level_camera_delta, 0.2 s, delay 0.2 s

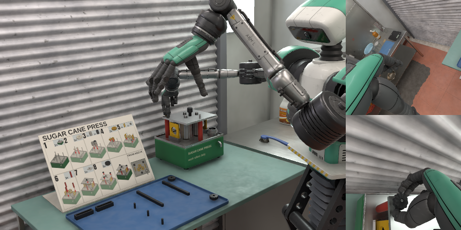R -46 511 1901, 1 100 1, -19 -1 98, 34, tips 15 22 124, 24 71 125, 6 71 125, -10 40 64, -22 40 56. L 6 213 964, 0 100 0, 98 0 18, 96, tips 15 12 123, 21 -106 124, 4 -106 125, -13 -107 122, -28 -104 102. Base. Camera 739, -1 26 96, 100 4 0

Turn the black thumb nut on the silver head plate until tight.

R499498497498408500499t500500500i501499500r500500502l501500501 L500500500500500500500 B500500500
